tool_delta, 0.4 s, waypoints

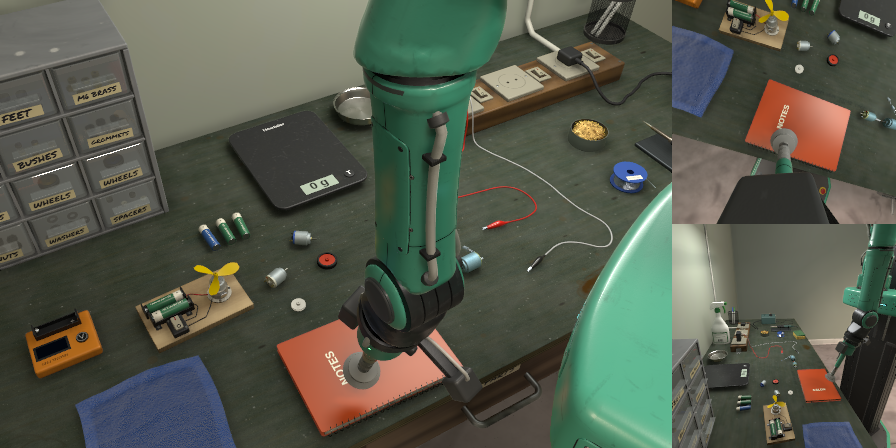R 25 689 445, -13 94 30, 63 -15 76, 40. Camera 747, -1 71 71, 100 1 0

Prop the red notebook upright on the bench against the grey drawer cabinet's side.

R496476522503496502500
